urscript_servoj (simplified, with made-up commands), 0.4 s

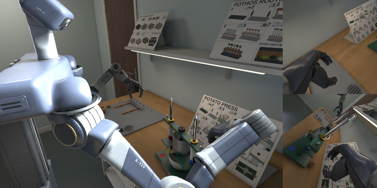R joints 43 60 -47 65 86 -92 -83, 568 -235 207, 21 13 -97, 1 99 13, 42, tips 15 19 125, 24 76 126, 6 76 126, -10 40 66, -21 39 60. L joints 72 51 -42 82 70 -92 -15, 479 418 220, -5 -34 -94, -99 14 0, 46, tips 15 -16 124, 23 -77 125, 6 -78 126, -10 -40 66, -21 -39 59. Torso joints 709. Base. Camera 83 -641 675, 36 86 -37, 91 -40 -6
right: servoj([0.7505, 1.0479, -0.8203, 1.1269, 1.4988, -1.6104, -1.4519])
right: rq_move(142)
right: set_thumb([0.015, 0.019, 0.125])
right: set_index([0.024, 0.076, 0.126])
right: set_middle([0.006, 0.076, 0.126])
right: set_ring([-0.010, 0.040, 0.066])
right: set_little([-0.021, 0.039, 0.060])
left: servoj([1.2627, 0.8984, -0.7357, 1.4258, 1.2193, -1.6035, -0.2607])
left: rq_move(132)
left: set_thumb([0.015, -0.016, 0.124])
left: set_index([0.023, -0.077, 0.125])
left: set_middle([0.006, -0.078, 0.126])
left: set_ring([-0.010, -0.040, 0.066])
left: set_little([-0.021, -0.039, 0.059])
set_torso([0.709])
set_base([0.000, 0.000, 0.0000])

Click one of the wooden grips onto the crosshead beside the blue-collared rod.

right: servoj([0.5492, 1.0537, -0.9142, 0.8355, 1.4532, -1.5274, -1.6838])
right: rq_move(177)
right: set_thumb([0.015, 0.022, 0.125])
right: set_index([0.024, 0.071, 0.125])
right: set_middle([0.006, 0.071, 0.126])
right: set_ring([-0.010, 0.041, 0.066])
right: set_little([-0.020, 0.039, 0.060])
left: servoj([1.2639, 0.8961, -0.7364, 1.4256, 1.2190, -1.6027, -0.2627])
left: set_little([-0.021, -0.040, 0.059])
set_torso([0.710])
set_base([0.000, 0.000, -0.0003])
